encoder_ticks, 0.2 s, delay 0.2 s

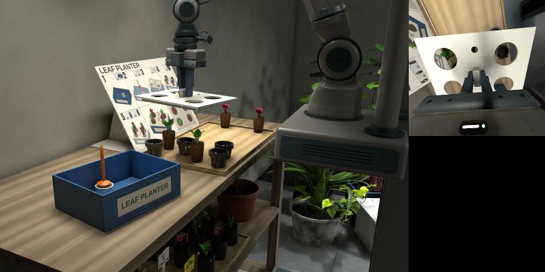R joints -5 20 22 118 -11 44 -43, 447 172 210, 0 0 -100, -97 23 0, 16. Torso joints 543. Base. Camera -67 1150 404, 40 -87 -28, -91 -42 1
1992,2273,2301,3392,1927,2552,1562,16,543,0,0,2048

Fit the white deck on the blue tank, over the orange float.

1952,2317,2350,3334,1887,2576,1467,10,543,0,0,2048
